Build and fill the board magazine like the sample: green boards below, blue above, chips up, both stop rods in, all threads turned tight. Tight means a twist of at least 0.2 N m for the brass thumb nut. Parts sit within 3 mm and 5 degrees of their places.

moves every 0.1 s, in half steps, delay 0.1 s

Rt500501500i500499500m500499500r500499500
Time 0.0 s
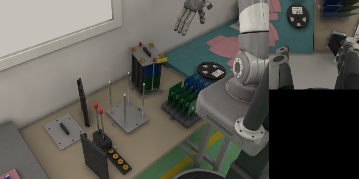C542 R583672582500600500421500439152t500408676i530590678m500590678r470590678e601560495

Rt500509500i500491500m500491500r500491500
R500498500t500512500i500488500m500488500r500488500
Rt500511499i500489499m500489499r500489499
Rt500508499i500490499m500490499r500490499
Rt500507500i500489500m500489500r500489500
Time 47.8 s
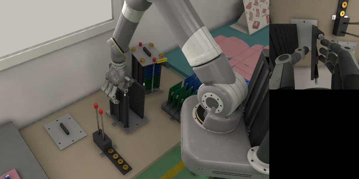C542 R484718486497600497423496436033t500471676i530528678m500527678r470527678e519567445

R498430499
R494434499e517468466
R483450497e505480471
R451470492
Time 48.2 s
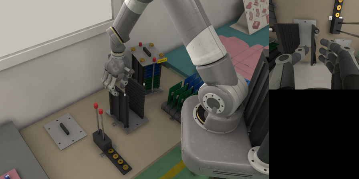C542 R483704486497600497423496436031t500471676i530527678m500526678r470527678e524560439

R421488484501500498500
R402512477
R395532473
R398548473501500498500
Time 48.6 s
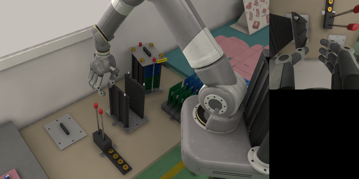C542 R465703482498600497423497436031t500471676i530527678m500526678r470527678e517562435

R400554474503500499500
R402560473
R407566473502500501500
R412570476
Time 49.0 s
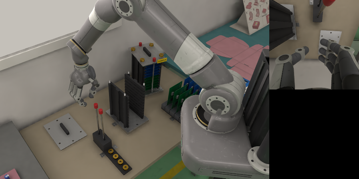C542 R444716476500600498423498436031t500471676i530527678m500526678r470527678e502576434

R414574477502502501500
R415578478e441594482
R419582480503500502500e447600483
R433580484
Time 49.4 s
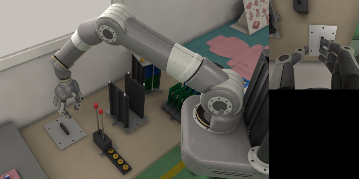C542 R424733471501600499422500437031t500471676i530527678m500526678r470527678e488596432

R449574489502500501500
R468556495
R486538496
R496516500
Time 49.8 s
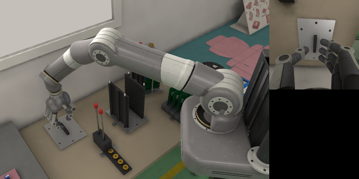C542 R415747469501600500422501437031t500471676i530527678m500526678r470527678e481615431

hold
hold
hold
R499506502
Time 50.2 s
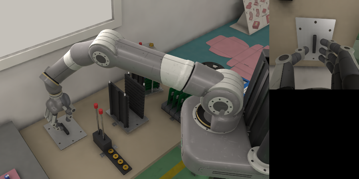C542 R414748469500600500422500437031t500471676i530527678m500526678r470527678e481617431

R499516502
R499526502
R497534501
R497540501
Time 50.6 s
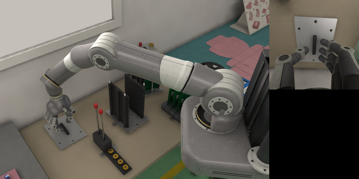C542 R414752469500600500422500437031t500471676i530527678m500526678r470527678e481620431

R500540500
R500530500
R500520500501500503500
R500510500
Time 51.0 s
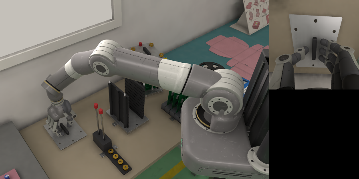C542 R414760469500600500423500437031t500471676i530527678m500526678r470527678e480627432

hold
hold
Rt500505500i500496500m500497500r500497500
Ri500495500m500496500r500496500
Rt500505500i500495500m500496500
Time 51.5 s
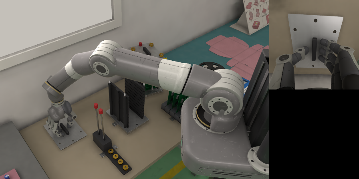C542 R414761469499600500422500437028t500473676i530525678m500525678r470526678e480628432

Rt500505500i500495500m500496500r500496500
Rt500505500i500495500m500496500r500496500
Rt500505500i500495500m500496500
Rt500505500i500495500m500496500r500496500
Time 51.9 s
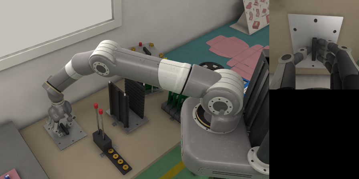C542 R414761469499600500422500437018t500479676i530519678m500520678r470521678e480628432

Rt500505500i500495500m500496500r500496500
Rt500502500i500495500m500496500
Rt500500499i500500499m500496501r500496501
Rt500500499i500501499m500501500r500496500
Rr500495500
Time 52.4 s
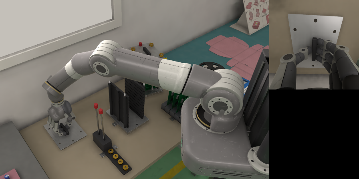C542 R414761469499600500422500437011t500481676i530516679m500516678r470517678e480628432

Rt500506498i500497499m500496498r500498499
Rt500514495i500492498m500491498r500494498
Rt500521491i500488496m500488496r500490496
Rt500522490i500488496m500488496r500488495
Rm500488495
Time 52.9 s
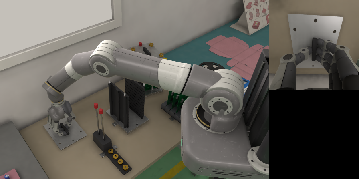C542 R414761469499600500422499437008t500483675i530515678m500515678r470515678e480628432

Ri500488496
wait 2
R502486501
R502468501
R502434504
R508404507
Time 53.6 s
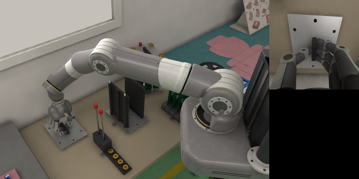C542 R414758469500600500422500437008t500483675i530515678m500515678r470515678e480625432

R518388513
R528384519
R536384526
R544386528e535410500
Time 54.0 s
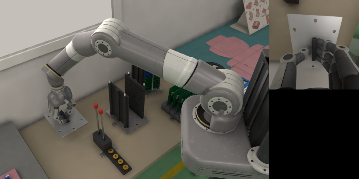C542 R418736472499600500423499437008t500483675i530515678m500515678r470515678e485605432

R554392531499498497500e540414498
R560398533e547418502
R568404535e554422503
R576408537e556424503
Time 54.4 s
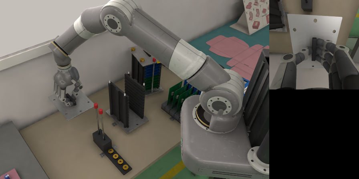C542 R429713478499600500423500436008t500483675i530515678m500515678r470515678e494585432

R584416535e559428502
R593424536500500500500e563434502
R600436535e564440501
R604446533
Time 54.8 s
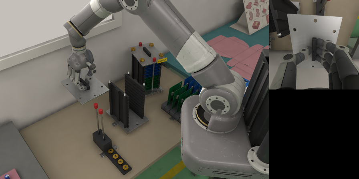C542 R447695486499600500423499436008t500483675i530515678m500515678r470515678e508569432

R608460529
R615472525
R618488520
R616502515
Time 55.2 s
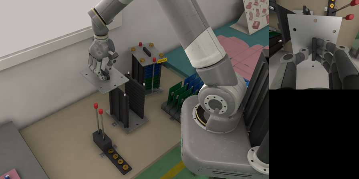C542 R471687493499600500423499436008t500483675i530515678m500515678r470515678e523558432

R599522509
R574534504
R541536501
R514528499
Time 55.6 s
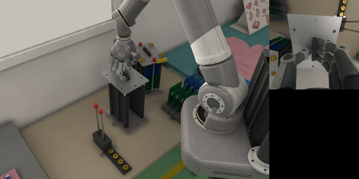C542 R493691495499600500423499436008t500483675i530515678m500515678r470515678e531554434

R503514499
R500502500
Ri500487494m500488495
hold
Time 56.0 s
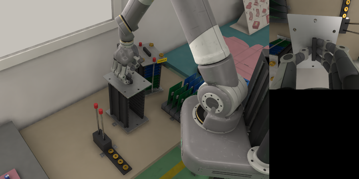C542 R494696495499600500423499436008t500483675i530515678m500515678r470515678e530555436

hold
R498498499497498501500
R500500500496498502500
R500502500496500502500
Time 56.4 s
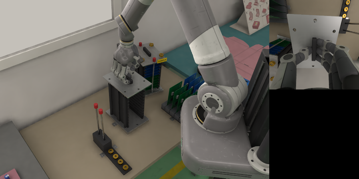C542 R494696495499600499424499436008t500483675i530514678m500515678r470515678e530555437

hold
R500500500497500501500
R500502500
R500502500
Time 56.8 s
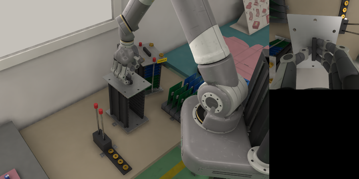C542 R494697495498600497424496436008t500483675i530514678m500515678r470515678e531556438

R500502500
R501502498
R501502498
R500500500
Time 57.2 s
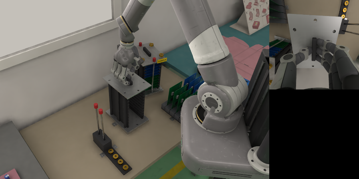C542 R494698495498600497424496436008t500483675i530514678m500515678r470515678e530557439

R500498500
hold
hold
R501500498502500501500
R501502498
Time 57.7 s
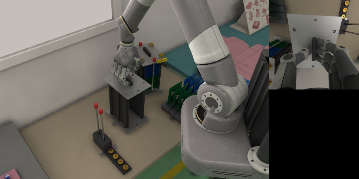C542 R494699495498600497424496436008t500483675i530514678m500515678r470515678e530557439

R501504498
R500504500
R498502499
R498500499
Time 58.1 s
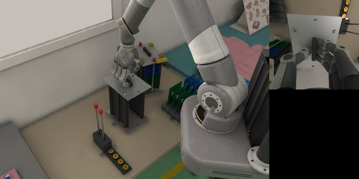C542 R494700495497600497424496436008t500483675i530514678m500515678r470515678e530557440

R501500498
hold
Rt500520491m500487495
R500498500
R500500500
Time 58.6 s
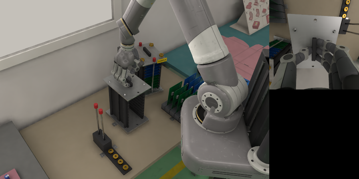C542 R494700495497600498424496436008t500483675i530514678m500515678r470515678e530557440

R499500497
R501500498
R500500500
R500502500
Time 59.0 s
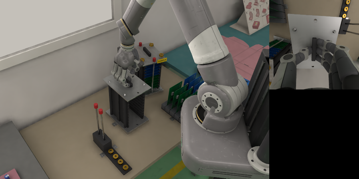C542 R494701495497600498424497436008t500483675i530515678m500515678r470515678e530557440

R500504500
R500504500
R500504500
R500502500
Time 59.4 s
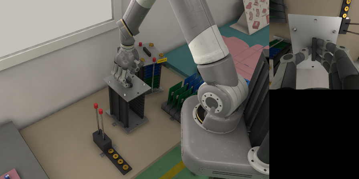C542 R494701495497600498424497436008t500483676i530514678m500514678r470515678e529558440

hold
hold
R500502500t500510496i500494498m500493498r500494498
Rt500501500i500499500m500499500r500499500
Rt500498500i500501500m500501500r500501500
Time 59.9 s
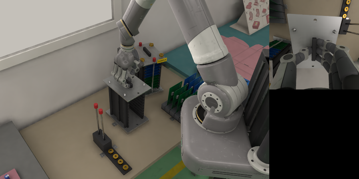C542 R494702495498600497423496436008t500483676i530514677m500515678r470515678e529558441

Rt500497500i500503500m500503500r500503500
R500502500t500497500i500504500m500504500r500504500
Rt500492500i500508500m500509500r500508500
Rt500489500i500509500m500509500r500509500
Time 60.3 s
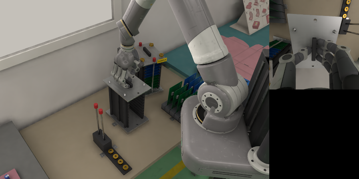C542 R494702495497600497424496436015t500480675i530518678m500518678r470518678e529558441

Rt500488500
Rt500489501
hold
Rt500494501
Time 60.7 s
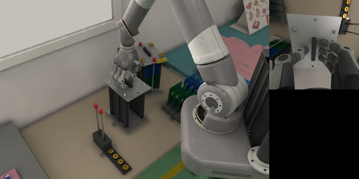C542 R494702495497600498424496436033t500470675i530526678m500526678r470526678e529558441

Rt500496501
Rt500497501
Rt500499501
hold
R500498500500500500500t500500501
R500490500t500501501
R500478500t500502500
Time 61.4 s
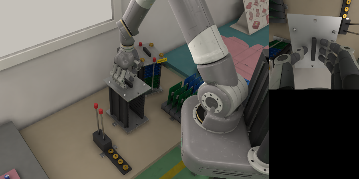C542 R494701495498600498424497435036t500467676i530526678m500526678r470527678e529558440

R500466500t500503500
R501466498t500503499
R500474500
R500486500
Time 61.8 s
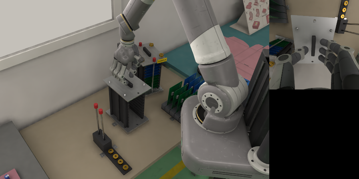C542 R494695494497600498424497436033t500470676i530526678m500526678r470527678e532555437

hold
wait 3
Ri500501501m500501500r500501500
Rt500491504i500515504m500509503r500514503
Rt500472507i500542504m500530506r500545504
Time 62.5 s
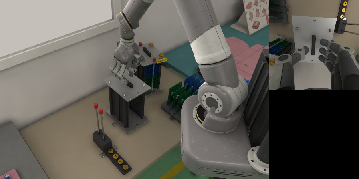C542 R494694495498600498424497436032t500471676i530526678m500527678r470527678e532554437

Rt500450504i500573493m500550503r500577491
Rt500446497i500577479m500551497r500579477
Rt500463494i500556475m500536493
Rt500481495i500527483
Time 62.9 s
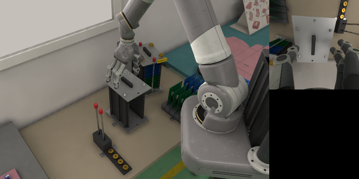C542 R494694495498600498424497436121t500429682i530596676m500573683r470599674e532554437

Rt500489496i500512491r500510492
Rm500502499
R500498500t500501498m500496500
R500490500t500511499m500487500
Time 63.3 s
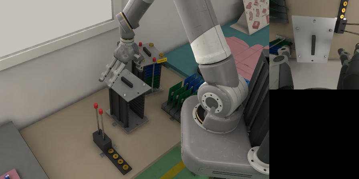C542 R494694495498600498424497436152t500408677i530624657m500590678r470624657e532554437

R500482500m500488500
R501470498t500510500m500489500
R500462496t500508500m500489500
R500462477t500508500m500489500
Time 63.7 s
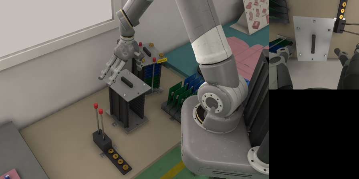C542 R494690495498600498424497436133t500419676i530625657m500576678r470625657e534553435

R502470457t500507500m500489500
R505482440t500507500m500489500
R504492433t500507500m500488500
R503502432t500508499m500488500
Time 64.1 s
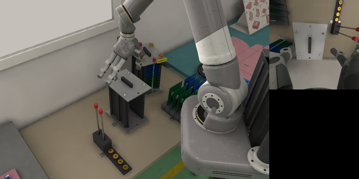C542 R495683486497600498424497436111t500428677i530625657m500563678r470625657e539548427

R503510432t500508499m500488500
R504516433t500509500m500488500
R506520434t500509500m500488500
R505526436t500510500m500488500
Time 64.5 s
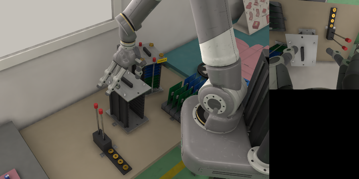C542 R495685471497600498424497436088t500437676i530625657m500548678r470625657e542545420

R501530438t500510500m500488500
R500534440t500510500m500488500
R502536441t500511500m500495500
R503538444t500511500m500494500
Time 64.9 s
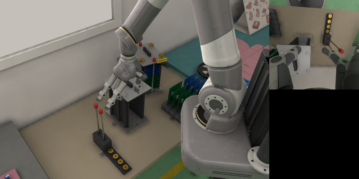C542 R496691457498600498424497436063t500448676i530625657m500534678r470625657e542544417

R502540445t500512500
R501542447t500512500
R501544447t500512500e465512496
R500546449t500503499m500495499r500499501e462516498
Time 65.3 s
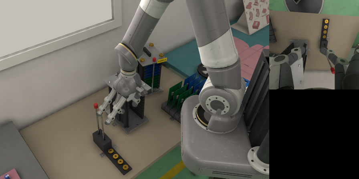C542 R496700445498600498424497436044t500460676i530625657m500528678r470625657e537546417

R499548451t500508497i500497503m500485495r500496503e460518505
R499550453499500502500t500502499i500499500m500498499r500499500e458522508
R500552456t500509499i500498502m500492498r500499501
R499552458t500502501i500502498m500509502r500503498
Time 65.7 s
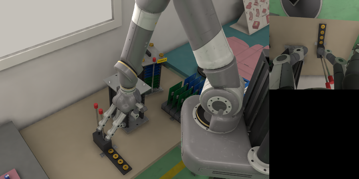C542 R496711434498600498423497436027t500468675i530623659m500519675r470622659e527550417

R499554458m500507502
R498554460
R497556461i500503497
R498558464r500501499
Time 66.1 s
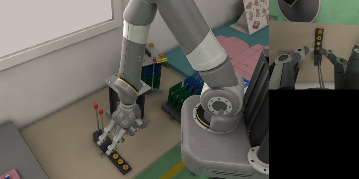C542 R496724425498600498423497436032t500471675i530622659m500526678r470624658e516558419

R499560467
R499560469499500502500
R499560474r500502498
R498558480
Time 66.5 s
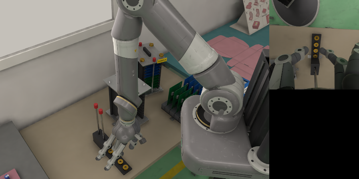C542 R496737417498600497423496436033t500471675i530623659m500527678r470623658e503569423

R498556483
R500546488
R501536494
R499526497
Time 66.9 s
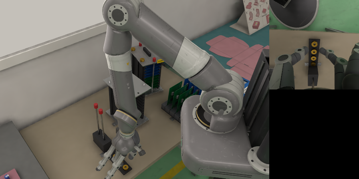C542 R495749413497600497423496436033t500471675i530623659m500527678r470623659e494582426

R498518499
R500508500
hold
hold
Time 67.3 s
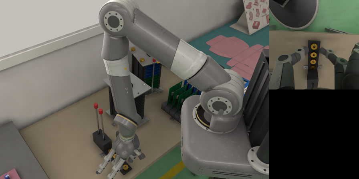C542 R495754413497600497424496436033t500471675i530623659m500527678r470623659e492587428

R500508500
R500516500
R498524499i500503497e491526516
R497528501e489530515
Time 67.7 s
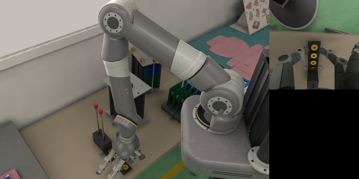C542 R495755413497600497423496436033t500471675i530623659m500527678r470623659e491589428

R500524500e489526510
R498516499t500503500i500502498m500496500r500502498
R500508500t500504500m500495500
hold
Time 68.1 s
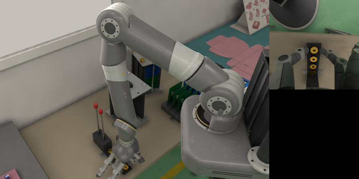C542 R495760413497600497423496436032t500471675i530622659m500526678r470623659e489594431

Rt500504500m500495500
Rt500504500m500495500
Rt500504500m500499500
R500500500t500501500m500497499r500502498
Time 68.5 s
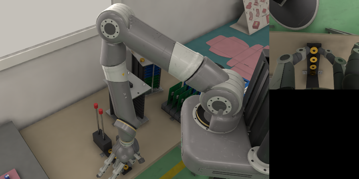C542 R495761413497600497424496436023t500475676i530621660m500522678r470622659e489594431

Rt500502499i500499501m500494498r500499501
Ri500496503r500496503
Rt500504499i500495504m500493498r500495504
Ri500496503r500495504
R500492500i500494504r500494505
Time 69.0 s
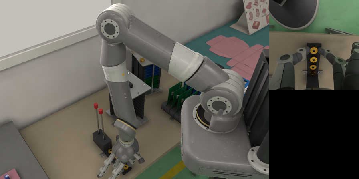C542 R495761413497600497424496436022t500475676i530617663m500521678r470617663e489594431

R500478500
R499454502i500494504r500498501
R500426504i500494504
R498406511
